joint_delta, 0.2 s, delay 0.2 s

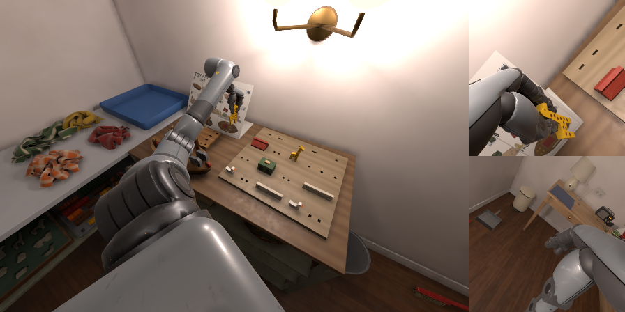R joints 82 120 -67 119 -101 95 -95, 421 -437 340, 0 0 -100, 36 -93 0, 96, tips 17 -13 122, 29 106 123, 6 107 125, -18 107 121. L joints 22 57 18 76 51 -86 -12, 550 627 201, -10 1 -100, -99 -8 10, 2, tips 16 -33 124, 24 -56 126, 6 -48 121, -14 -43 56. Torso joints 657. Base. Head 52 46. Camera 101 63 613, 43 55 -72, 78 -62 0

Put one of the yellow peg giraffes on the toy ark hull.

Rt500500500 L447513552522431495632498t505481494i499514495m500501500r500500500 B500500500
